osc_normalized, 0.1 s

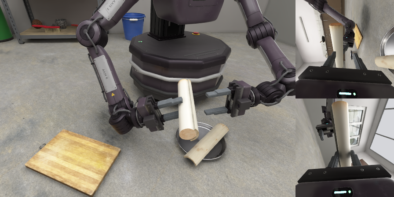R 409 -294 214, 53 73 43, -24 -35 91, 37. L 422 -184 197, -32 -94 -10, 12 6 -99, 56. Camera 710 -579 524, -71 40 -58, 48 88 2

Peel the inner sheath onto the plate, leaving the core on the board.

[-0.001, -0.003, -0.001, 0.006, -0.004, -0.001, 0.49, -0.005, -0.043, 0.028, -0.044, 0.072, 0.017, -0.02]
